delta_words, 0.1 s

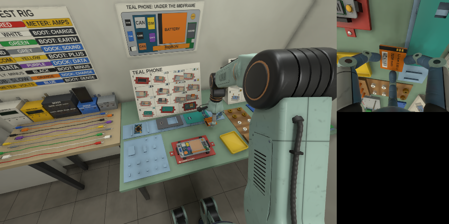R 251 548 467, 9 99 -8, 20 6 98, 47, tips 0 -38 138, 27 19 135, -21 12 133. Base. Head -14 46. Camera 1396, 0 72 70, 100 0 0

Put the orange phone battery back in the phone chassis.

R left 30 up 1 near 41 tipnear 2 ccw 1 close 15t500511495i495489497m501499499 E500500
